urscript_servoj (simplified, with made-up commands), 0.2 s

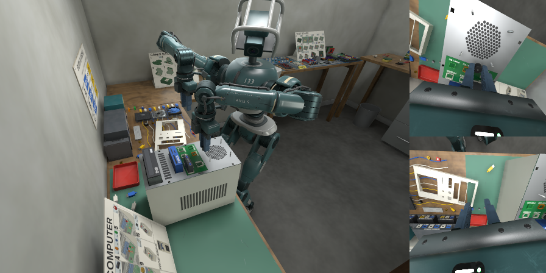R joints 126 24 -101 99 -57 90 -102, 401 -60 327, 0 0 -100, 13 99 0, 31. L joints 116 33 -103 85 111 -94 37, 500 163 290, 0 0 -100, 23 97 0, 17. Torso joints 341. Base. Camera 892 563 759, -56 -57 -60, -72 69 2
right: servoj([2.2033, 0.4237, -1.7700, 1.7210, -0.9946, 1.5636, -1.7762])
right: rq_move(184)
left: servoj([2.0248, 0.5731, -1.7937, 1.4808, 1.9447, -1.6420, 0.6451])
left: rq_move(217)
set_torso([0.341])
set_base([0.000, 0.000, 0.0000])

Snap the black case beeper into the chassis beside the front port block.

left: servoj([2.0356, 0.5398, -1.7960, 1.3627, 1.9536, -1.6796, 0.7224])
left: rq_move(234)
set_base([0.000, 0.000, -0.0002])
